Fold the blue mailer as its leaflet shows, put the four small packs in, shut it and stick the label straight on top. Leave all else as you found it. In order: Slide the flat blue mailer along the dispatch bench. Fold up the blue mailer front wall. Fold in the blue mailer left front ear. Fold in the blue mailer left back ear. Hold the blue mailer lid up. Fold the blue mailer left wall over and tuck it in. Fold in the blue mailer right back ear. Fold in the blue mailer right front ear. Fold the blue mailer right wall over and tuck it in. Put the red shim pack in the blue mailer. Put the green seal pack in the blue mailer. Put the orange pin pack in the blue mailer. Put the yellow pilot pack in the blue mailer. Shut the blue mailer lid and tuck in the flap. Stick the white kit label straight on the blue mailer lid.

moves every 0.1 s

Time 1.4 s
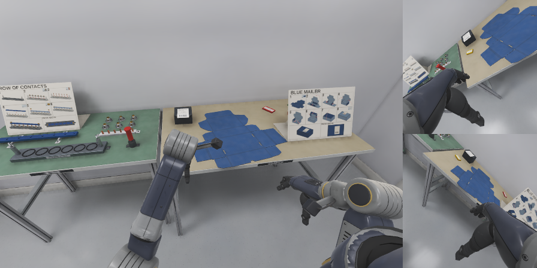C538 R569622318500600500474500597096t515488623i521606624m504606625r487607622l472604602e565631250 L482615349500600500526500403096t515512623i521394624m504394625r487393622l472396602e458615272

R499499499t500501500i500499500m500499500r500499500 L499499499t500499500i500501500m500501500r500501500
R495498509t500509501i500491501m500491500r500491500l500493504 L499496499t500491501i500509501m500509500r500509500l500507504
R489495525t500511501i500487501m500488500r500488500l500491505 L499490498t500489501i500513501m500512500r500512500l500509505
R483493540499500499500t500514501i500487501m500488500r500488500l501491504 L500490498t500486501i500513501m500512500r500512500l501509504
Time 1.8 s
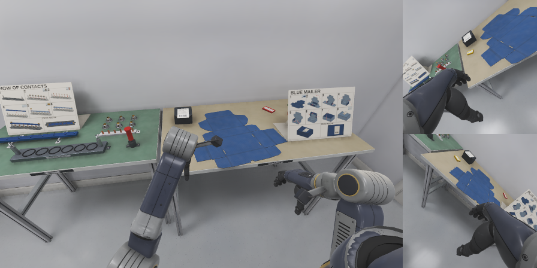C538 R566621326500600499474501597083t515497624i521595625m504597625r487597622l472597606e570630253 L482612349500600500526500403084t515503624i521405625m504403625r487403622l472403606e459614274

R480492549499499499500t500506500i500495500m500495500r500495500l501496502 L500495499t500494500i500505500m500505500r500505500l501504502
R478492554499499500500t500505500i500496500m500495500r500495500l500498501 Lt500495500i500504500m500505500r500505500l500502501
R476491555499500500500t500504500i500499500m500499500l500497501e523474548 Lt500496500m500502500r500504500l500503501
R476490555t500512500i500494500m500496500r500497500e515473549 Lt500488500i500506500m500504500
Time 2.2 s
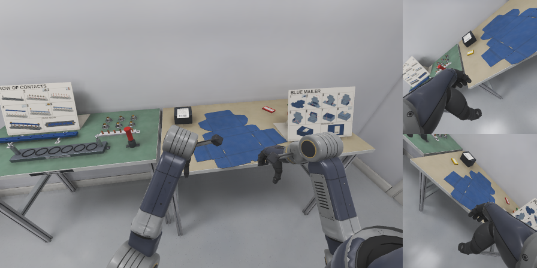C538 R556618350501600496473504596071t515504624i521590626m504592625r488591622l472593608e583620272 L481612349500600500526500403071t515496624i521411625m504409625r488409622l472407608e459613274

R477491555500499500500t500504500i500499500m500499500l500498501e506473549 Lt500496500i500501500m500501500l500502501
R477491555500499500500t500498500m500498500l500499501e499472548 Lt500502500i500499500m500502500l500501501
R477490555500500499500e493470546
R477491555500500499500l500499500e487469544 Ll500501500
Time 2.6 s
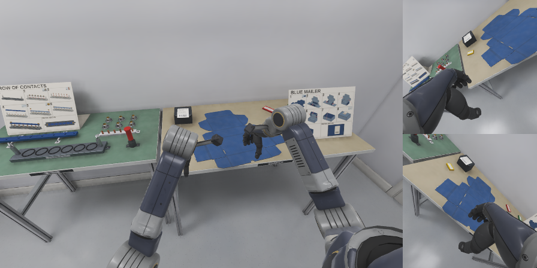C538 R548614371502600494472506596068t515506624i521589626m504590625r488590622l472591609e584607294 L482612349500600500526500403068t515494624i521411626m504411625r488410622l472409609e459613274

R477491555500500500500e482468542
R478491553500499500500l500501500 Ll500499500
R478491551500499500500
R481492546500500500500
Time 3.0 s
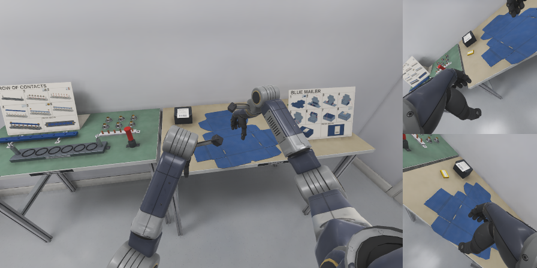C538 R538611395502600492471508595069t515505624i521589626m504590625r488590622l472592608e574592311 L482612348500600500526500403070t515495624i521411625m504411625r488410622l472408608e459613273

R485494537500500499500
R491496523
R496498508501500500500
R500499500
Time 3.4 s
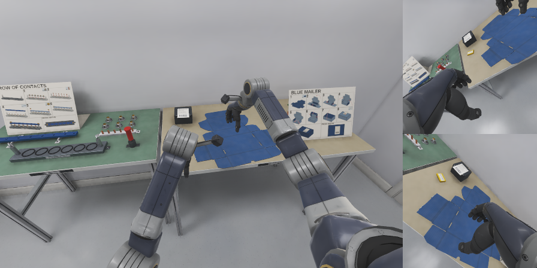C538 R534609407503600491471509595069t515505624i521589626m504590625r488590622l472592608e566583318 L482612348500600500526500403070t515495624i521411625m504411625r488410622l472408608e459614273

hold
hold
hold
hold
R499499498 L498499499
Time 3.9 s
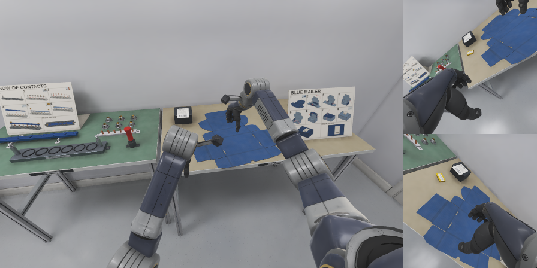C538 R534609407503600492471509595069t515505624i521589626m504590625r488590622l472592608e566583318 L482612348500600500526500403070t515495624i521411625m504411625r488410622l472408608e459613273

R499499497 L498499498
hold
hold
hold
L499499500
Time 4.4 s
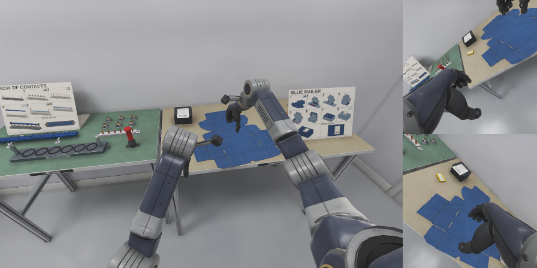C538 R534609406503600492471509595069t515505624i521589626m504590625r488590622l472592608e567584318 L481612348500600500526500403070t515495624i521411625m504411625r488410622l472408608e459614273

L500497503501501500500
L500494509502503499500e491493510
L499491516502505499500e482489517
L495489522502506499500e476484520
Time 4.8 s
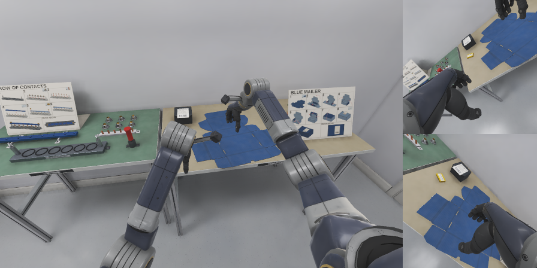C538 R534609407503600492471509595069t515505624i521589626m504590625r488590622l472592608e566584318 L481610353500600502521501402070t515495624i521411625m504411625r488410622l472408608e455611277

L490488525502506499500e470480522
L483490527501506499500e463477521
L473493527500504500500e457474519
L462496526498502500500e452472515
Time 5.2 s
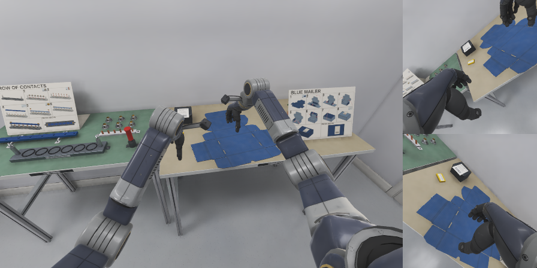C538 R534609406503600492471509595069t515505624i521589626m504590625r488590622l472592608e567584318 L475606365501600502513502401070t515495624i521411625m504411625r488410622l472408608e440601286

L451501523497499500500e450471510
L443504519496496500500e449470504
L438505514496494499500e452471499
L437504509496493499500e458474495
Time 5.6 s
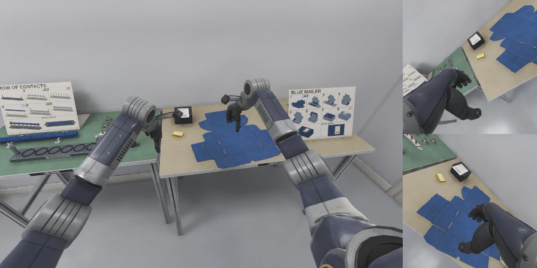C538 R534609406503600492471509595069t515505624i521589626m504590625r488590622l472592608e567584318 L451608374500600496518496402070t515495624i521411625m504411625r488410622l472408608e418588288

L442503504497492499500e465477493
L453503501498493499500e473482493
L467502499499495499500e482487495
L483500499499497500500
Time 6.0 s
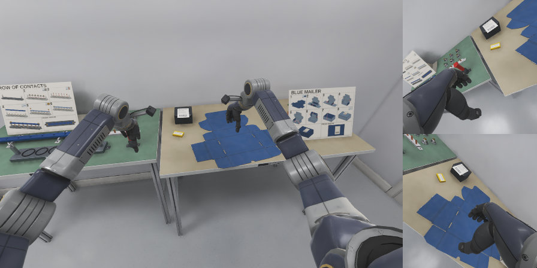C538 R534609406503600492471509595069t515505624i521589626m504590625r488590622l472592608e567584318 L431609375503600492528492404070t515495624i521411625m504411625r488410622l472408608e406580285

L495499499
hold
L500499498
hold
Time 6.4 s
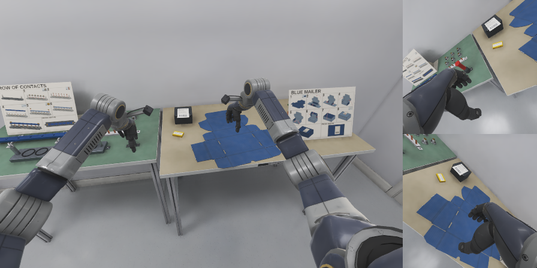C538 R534609406503600492471509595069t515505624i521589626m504590625r488590622l472592608e567584318 L429609375502600491529491405070t515495624i521411625m504411625r488410622l472408608e405580285

hold
hold
L501499498
hold
hold
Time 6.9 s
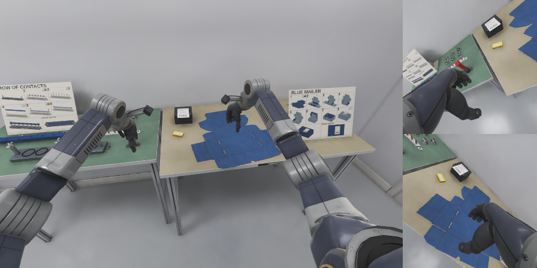C538 R534609406503600492471509595069t515505624i521589626m504590625r488590622l472592608e567584318 L429609375502600492529491405070t515495624i521411625m504411625r488410622l472408608e405580285

hold
B501499500
B503493500
B507483500
B512473500
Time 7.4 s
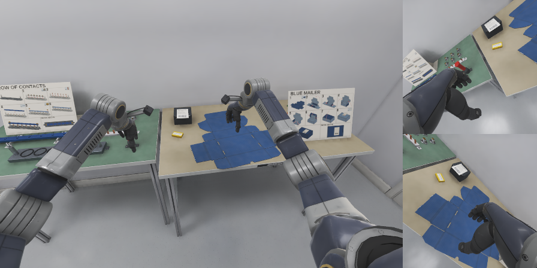C538 R534609407503600492471509595069t515505624i521589626m504590625r488590622l472592608e569584320 L430609375503600492529491405070t515495624i521411625m504411625r488410622l472408608e408580287

B516464500
B519456500
B521450500
B524445500
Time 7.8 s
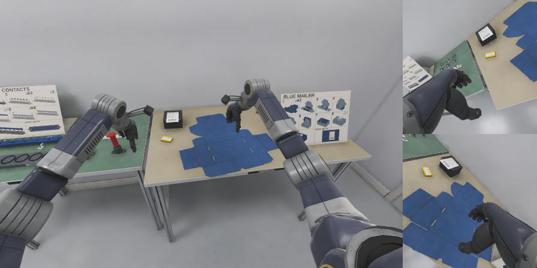C538 R534609407503600492471509595070t515505624i521589626m504590625r488590622l472592608e567584318 L429609375502600491529491405070t515495624i521411625m504411625r488410622l472408608e406580285

B525442500
B526440501
B526440500
B526441500
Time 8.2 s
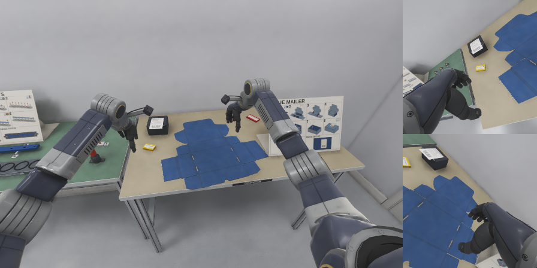C538 R534609406503600492471509595070t515505624i521589626m504590625r488590622l472592608e567584318 L429609375502600492529491405070t515495624i521411625m504411625r488410622l472408608e405580285

B524444500
B522449500
B519456500
B516463500
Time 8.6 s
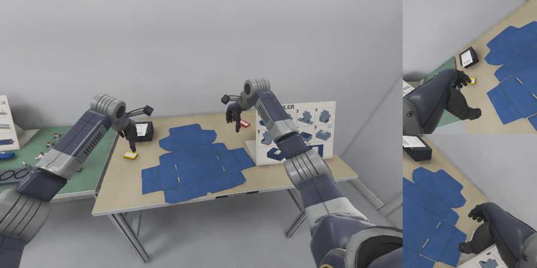C539 R533609406502600491471509595070t515505624i521589626m504590625r488590622l472592608e566584317 L429609375502600491529491405070t515495624i521411625m504411625r488410622l472408608e404580284

B512472500
B508481500
B504491500
hold
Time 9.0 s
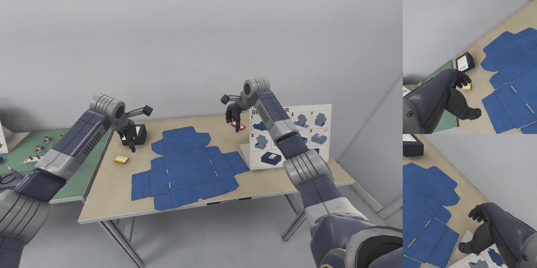C539 R533609406502600491471509595070t515505624i521589626m504590625r488590622l472592608e566584317 L428609374502600491529491405070t515495624i521411625m504411625r488410622l472408608e404580284

hold
hold
hold
hold
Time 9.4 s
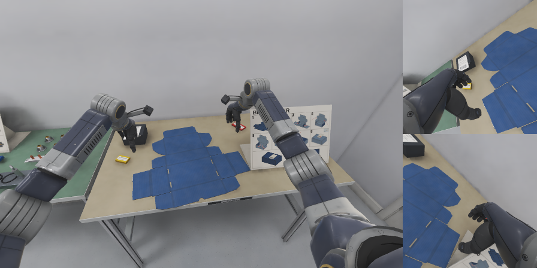C538 R534609406503600492471509595070t515505624i521589626m504590625r488590622l472592608e568584318 L429609375502600492529491405070t515495624i521411625m504411625r488410622l472408608e406580285

hold
hold
hold
hold
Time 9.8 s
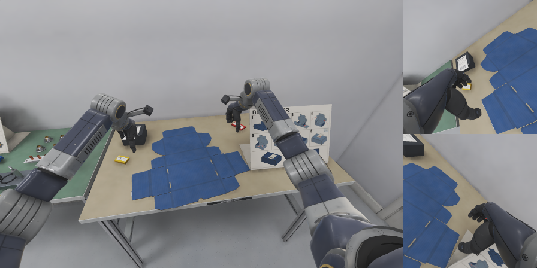C538 R534609406503600492471509595070t515505624i521589626m504590625r488590622l472592608e567584318 L429609375502600491529491405070t515495624i521411625m504411625r488410622l472408608e405580285

hold
R500501499 L500502499
R500506499e498505501 L500506499e502506501
R500512498e498512501 L500512498e502513501
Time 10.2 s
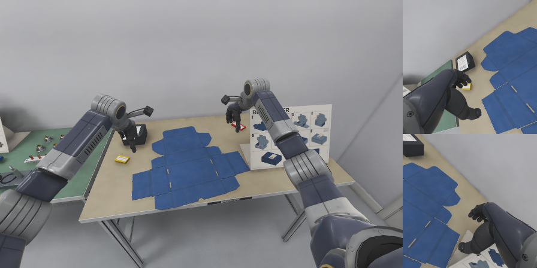C538 R534610406503600492471509595070t515505624i521589626m504590625r488590622l472592608e567584318 L429610375502600492529491405070t515495624i521411625m504411625r488410622l472408608e405580285

R499518498e498517501 L500518498e502518501
R499522499e498520501 L500522499e501520501
R500524499e498522501 L500524499e501522501
R500522498e498521501 L499523499e501522501
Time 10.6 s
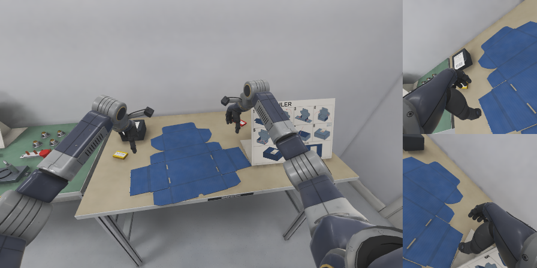C538 R534611406503600491471509595070t515505624i521589626m504590625r488590622l472592608e567584318 L429611375502600491529491405070t515495624i521411625m504411625r488410622l472408608e405580285

R500519498e498520501 L499520498e502521501
R500519498e498519501 L500519498e502520501
R500519498e498519501 L500519498e502519501
R500518499e498518501 L500519499e501518501
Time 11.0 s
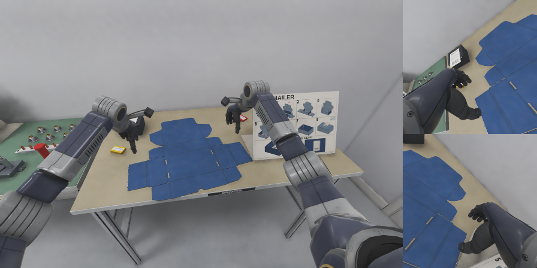C538 R534611406503600492471509595070t515505624i521589626m504590625r488590622l472592608e567586318 L429611375502600492529491405070t515495624i521411625m504411625r488410622l472408608e405582285

R500518499e498518502 L500519499e501519501
R499519499e498519502 L499519499e502520501
R499520498e498520501 L500520498e502521501
R499519498e498519501 L500519498e502520501
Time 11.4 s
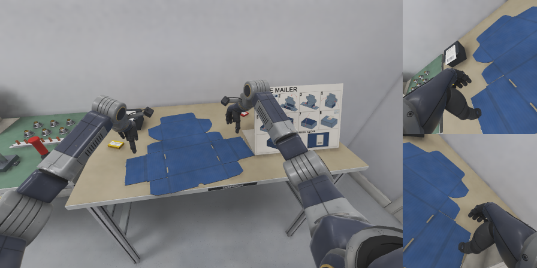C538 R534611406503600492471509595070t515505624i521589626m504590625r488590622l472592608e567585318 L429611375502600491529491405070t515495624i521411625m504411625r488410622l472408608e405581285

R500519499e498518501 L500519499e501519501
R500519499e498518501 L500519499e501519501
R500518499e498518501 L500518499e501519501
R500517498e498518501 L499517498e501519501
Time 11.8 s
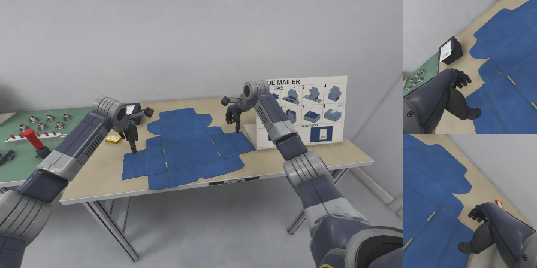C538 R534611407503600492471509595070t515505624i521589626m504590625r488590622l472592608e567585318 L429611375502600492529491405070t515495624i521411625m504411625r488410622l472408608e405581285

R500513498e498516502 L499514498e501516502
R500508499e498510502 L500508499e501511502
L500502499
hold
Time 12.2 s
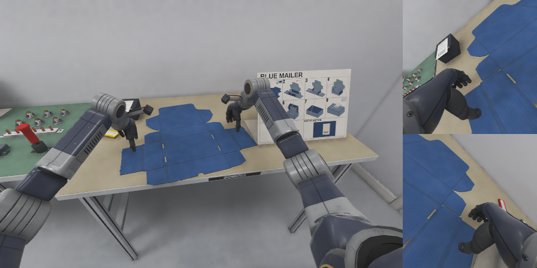C538 R534609407503600492471509595070t515505624i521589626m504590625r488590622l472592608e567583318 L429609375502600492529491405070t515495624i521411625m504411625r488410622l472408608e405579285

hold
hold
hold
R502511499 L501512500
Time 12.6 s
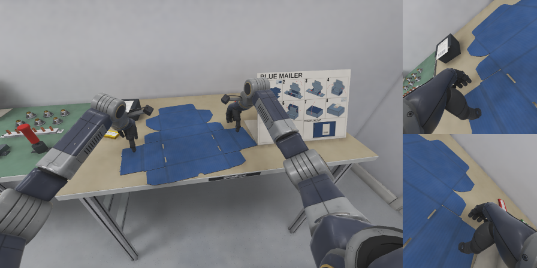C538 R534609407503600492471509595070t515505624i521589626m504590625r488590622l472592608e567584318 L429609375502600492529491405070t515495624i521411625m504411625r488410622l472408608e405580285

R504520500 L503521500
R503515500 L503516499
hold
hold
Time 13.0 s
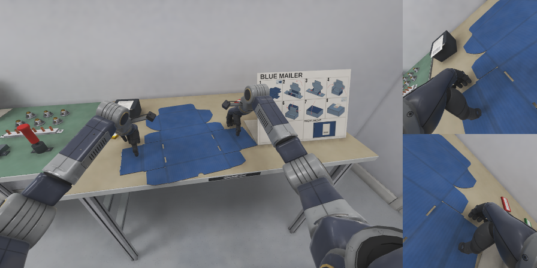C538 R535615407503600492471509595070t515505624i521589626m504590625r488590622l472592608e567586317 L430615375502600491529491405070t515495624i521411625m504411625r488410622l472408608e406583284

R500499498
hold
hold
L500500500
hold
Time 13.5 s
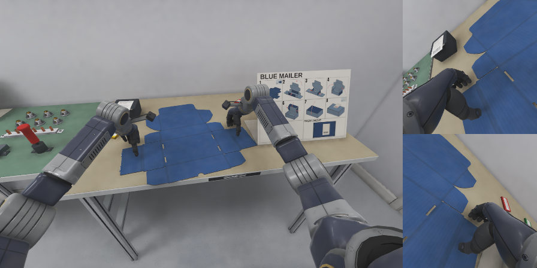C538 R535615407503600492471509595070t515505624i521589626m504590625r488590622l472592608e567587317 L430615376502600491529491405070t515495624i521411625m504411625r488410622l472408608e406583285

hold
L500499499
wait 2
R500500499 L500501499
R500503499 L500503499
R499505499 L500505498
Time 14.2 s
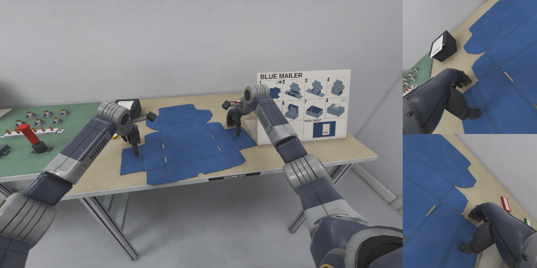C538 R535616407503600492471509595070t515505624i521589626m504590625r488590622l472592608e567587317 L430616376502600492529491405070t515495624i521411625m504411625r488410622l472408608e406583285

R499505498 L500505498
R500504498 L499505499
R500506498 L499507499
R500500499500500500500 L500500499500500500500m500499500
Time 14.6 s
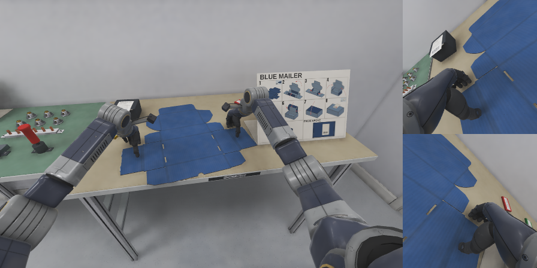C538 R535617408502600493471508595070t515505624i521589625m504590625r488590622l472592608e567588317 L430617377502600493529493404069t515495624i521411625m504411625r488410622l472408608e406584285

hold
hold
hold
hold
hold
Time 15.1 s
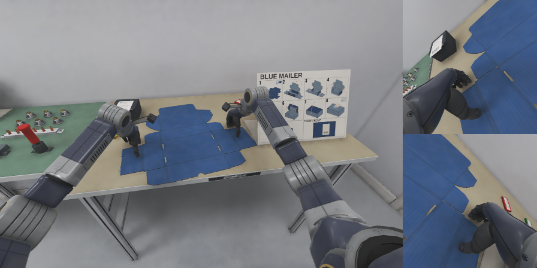C538 R535617407502600493471508595069t515505624i521589626m504589625r488590622l472592608e567588317 L430617376502600493529492405070t515495624i521411625m504410625r488410622l472408608e406584284

R500501492498501500500 L499501494498500499500m500500501
R500502485 L499502489
R497503479498501500500 L496502485498501499500i500501500
R493503476498502500500m500498501 L492503482
